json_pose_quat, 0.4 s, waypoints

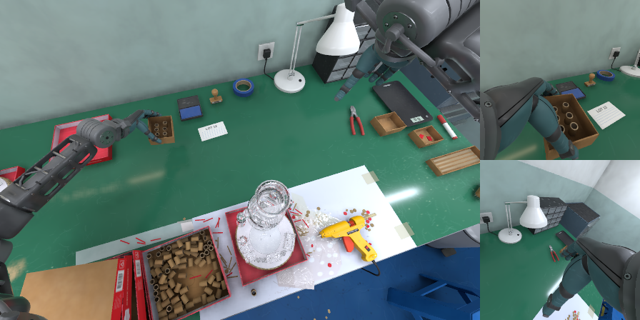R 609 -162 1204, 3 12 -99, 78 -62 -5, 96, tips 15 -12 123, 21 106 124, 4 106 125, -13 107 122. L 580 428 895, 24 -50 -83, -91 -42 -2, 96, tips 16 16 121, 21 -107 123, 4 -105 125, -13 -105 122. Base. Camera 220 14 1510, 43 10 -90, 23 -97 0
{"right": {"position": [0.609, -0.162, 1.204], "rotation": [0.048, -0.899, -0.433, -0.041], "gripper": 0.096, "thumb": [0.015, -0.012, 0.123], "index": [0.021, 0.106, 0.124], "middle": [0.004, 0.106, 0.125], "ring": [-0.013, 0.107, 0.122]}, "left": {"position": [0.580, 0.428, 0.895], "rotation": [0.149, 0.805, -0.519, 0.248], "gripper": 0.096, "thumb": [0.016, 0.016, 0.121], "index": [0.021, -0.107, 0.123], "middle": [0.004, -0.105, 0.125], "ring": [-0.013, -0.105, 0.122]}, "base": [0.000, 0.000, 0.000]}

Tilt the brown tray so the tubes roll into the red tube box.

{"right": {"position": [0.610, -0.162, 1.204]}, "left": {"position": [0.567, 0.413, 0.903], "rotation": [0.089, 0.806, -0.558, 0.175], "gripper": 0.092, "thumb": [0.014, 0.014, 0.121], "index": [0.021, -0.105, 0.124], "middle": [0.004, -0.102, 0.126], "ring": [-0.012, -0.103, 0.122]}}
